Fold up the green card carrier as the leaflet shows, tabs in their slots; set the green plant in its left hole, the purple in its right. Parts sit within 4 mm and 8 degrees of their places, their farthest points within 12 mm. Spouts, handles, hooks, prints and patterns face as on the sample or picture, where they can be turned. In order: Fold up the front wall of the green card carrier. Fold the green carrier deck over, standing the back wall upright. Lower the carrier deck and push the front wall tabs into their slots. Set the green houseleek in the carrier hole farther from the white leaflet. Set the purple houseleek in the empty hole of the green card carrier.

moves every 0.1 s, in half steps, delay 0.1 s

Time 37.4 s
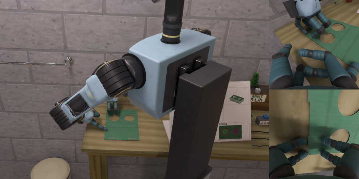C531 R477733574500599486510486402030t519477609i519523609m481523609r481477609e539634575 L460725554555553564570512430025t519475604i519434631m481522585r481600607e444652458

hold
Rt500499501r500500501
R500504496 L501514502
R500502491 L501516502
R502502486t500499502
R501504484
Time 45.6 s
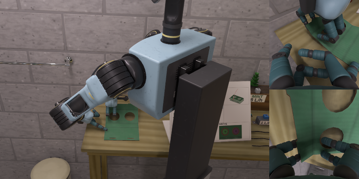C531 R477727568498596527503527404030t519477610i519523609m481523607r481476610e532624575 L460725553555553564570512430025t519475604i519434631m481522585r481599608e444652458

R501518511524502499500e486526476
R502512499529502499500m500501505r500502498 L502516504
R503508492524502499500t500501498 L503516505
R503506483514502497500m500502507r500503497 L504516507
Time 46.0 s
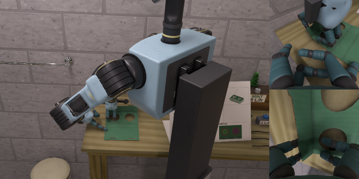C531 R477729568498593537503537407031t519476610i519523609m481521605r481476611e531628572 L460725553555553564570512430025t519475604i519434631m481522585r481599608e444652458

R502508477501502497500m500504509 L503514510
R503508470489502496500t500503497m500506509 L503514510
R503510465479500497500t500504497m500509509r500505496 L503512510
R503512461471500496500t501505497m500512508r500506496
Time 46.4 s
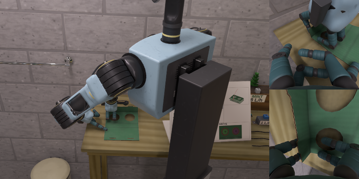C531 R477730566498593537502537407033t519474610i519523609m481516607r481474610e530628571 L460725554556554563570511429025t519475604i519434631m481522585r481600607e445651459

R503512461465500497500m500513507r500507496
R502514463461500497500t500506497m500513506r500507496
R501514466461500497500m500514506
R501514470463500498500m500512504r500508496
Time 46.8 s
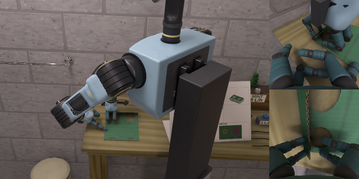C531 R477731562499598521502521402032t519475610i519523609m481521611r481474610e533629573 L460725554556554563569511429025t519475604i519434631m481522585r481600607e445651460

R501512475470500499500t500506497r500508496
R501514484478500500500m500507501
R500512491484500499500t500503499r500502499
R501512497488500499500m500503500r500497502
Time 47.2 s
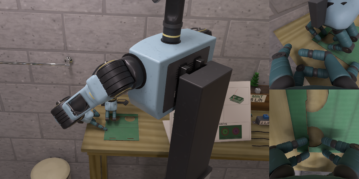C531 R477732557500600502503502400028t519479607i519523609m481528612r481482606e536631574 L460725554556554563569511429025t519475604i519434631m481522585r481600607e445651460

R502508499t500502500m500502500r500495503
R500502500502500499500t500501501m500502500
R502494508509500500500t500500501m500500499r500497502
R499484521513500500500t500499501m500497498r500497502
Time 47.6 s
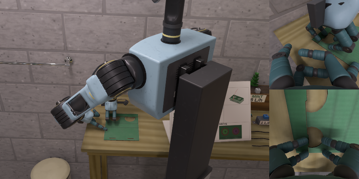C531 R478732557500600500503500400027t519480608i519523609m481527612r481479608e536631575 L460725554556554563569511429025t519475604i519434631m481522585r481600607e445651460

R500476536504500500500m500496498r500497502 L501514506
R501476551486500498500t500498501 L501514502
R500478554470500499500t500498502m500498499r500500501 L502514499
R499482547463502498500t500498502r500501500 L503514496
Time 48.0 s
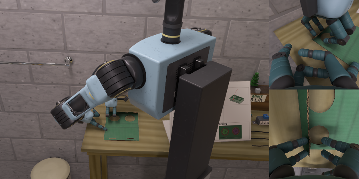C531 R478728562501600500503500400028t519479608i519523609m481524610r481476610e537629577 L460725554556554563570511429025t519475604i519434631m481522585r481600607e445651460

R498488532469502500500t500498501
R499492516480500501500t500499500
hold
hold
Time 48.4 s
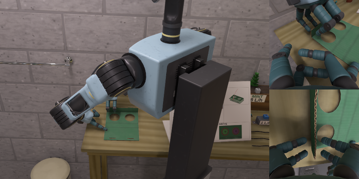C531 R477726567501599484503483401030t519477610i519523609m481524609r481477610e541630578 L460725554555554564570511430025t519475604i519434631m481522585r481600607e444651458

hold
hold
hold
R502502495504502500500t500491506i500509506m500508506r500491506 L502514499
R504504489506504499500
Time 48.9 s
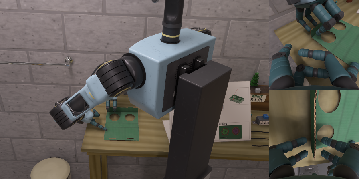C531 R477726567501599483503483401030t519477609i519523609m481524609r481477610e541630579 L460725554555553564570511430025t519475604i519434631m481522585r481600607e444652458

R504514485497502499500m500507505
R503522483485502501500
R501524479478500500500
R501516475482500500500
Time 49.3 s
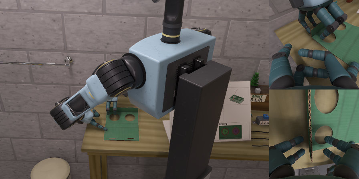C531 R478727565501598482502482402047t519468615i519531615m481531615r481469615e541631578 L460725554555553564570511430025t519475604i519434631m481522585r481599608e444652458

R501508470
R500500469496500500500
R499484471
R499468476
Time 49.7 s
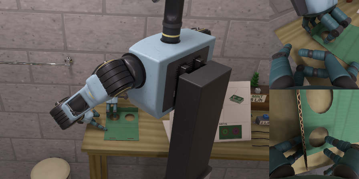C531 R478729561501597475502475403047t519468616i519531615m481532616r481468616e541634576 L460725554555553564570511430025t519475604i519434631m481522585r481600607e444652458

R499446476
R501430470
R500418455
R500414442
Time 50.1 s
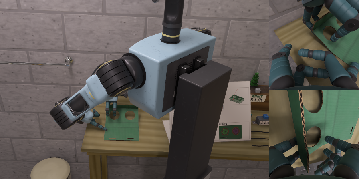C531 R478722556500597474501474403047t519468616i519531615m481532616r481468616e543629580 L460725554555553564570511430025t519475604i519434631m481522585r481600607e444652458

R501418424e494454514
R502428412
R502446403r500501499
R502462399t500501499
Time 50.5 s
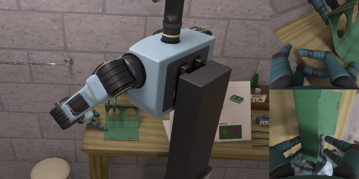C531 R478708545500597475501475403048t519467616i519531615m481532616r481467616e543622583 L460725554555553564570511430025t519475604i519434631m481522585r481600607e444652458

R502480403
R501492411r500501499
R502502428
R502506445
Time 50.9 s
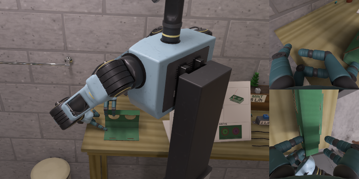C531 R478703529501597475501475403047t519468615i519531615m481532616r481468616e538621580 L460725554555553564570511430025t519475604i519434631m481522585r481600607e444652458

R502506468
hold
R500502496
hold
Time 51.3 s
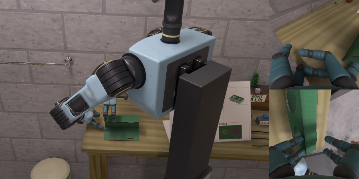C531 R479704522501597474501474403047t519468615i519531615m481532616r481468615e535622578 L460725554555553564570511430025t519475604i519434631m481522585r481599607e444652458

hold
R500510496i500495496m500492494
R501518488
R501526479m500496496
R499530476i500497497m500498497
